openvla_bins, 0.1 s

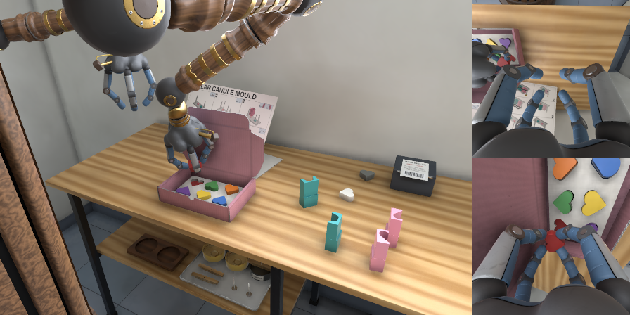R -139 15 1113, 14 68 72, -93 33 -13, 36, tips 0 -26 178, 27 0 179, 0 29 178, -27 0 178. L -339 -182 1103, 4 89 46, -95 17 -24, 53, tips 0 36 179, 36 0 179, 0 -36 178, -37 0 179. Base. Camera 1425, -4 -88 -47

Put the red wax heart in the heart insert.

128 131 129 127 128 127 28 128 128 128 128 128 128 128 128 128 128 128 128 128 128 128 128 128 128 70 128 128 128 128 128 128 128 128 128 128 128 128 128 128 128
